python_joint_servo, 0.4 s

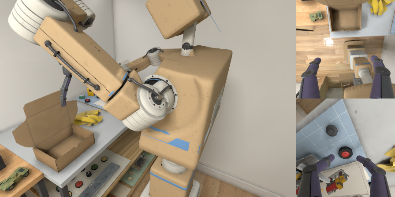R joints 84 19 -114 68 -60 -16 81, 517 -274 47, 29 -17 -94, 50 87 0, 57, tips 0 -37 146, 0 36 147. L joints 135 20 -108 99 -84 41 -106, 365 188 377, 0 0 -100, 0 -100 0, 126, tips 0 75 146, 0 -74 147. Torso joints 608. Base. Camera -159 603 690, 42 -78 -46, -87 -48 3
right.servo_j([1.466, 0.333, -1.998, 1.193, -1.049, -0.276, 1.417])
right.gripper.move(0.057)
right.move_thumb(0.000, -0.037, 0.146)
right.move_index(0.000, 0.036, 0.147)
left.servo_j([2.361, 0.354, -1.878, 1.728, -1.458, 0.716, -1.842])
left.gripper.move(0.126)
left.move_thumb(0.000, 0.075, 0.146)
left.move_index(0.000, -0.074, 0.147)
torso.move(0.608)
base.move(0.000, 0.000, 0.000)

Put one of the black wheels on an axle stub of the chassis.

right.servo_j([1.416, 0.307, -2.023, 1.111, -0.985, -0.269, 1.374])
right.move_index(0.000, 0.037, 0.147)
left.servo_j([2.360, 0.355, -1.877, 1.730, -1.457, 0.715, -1.841])
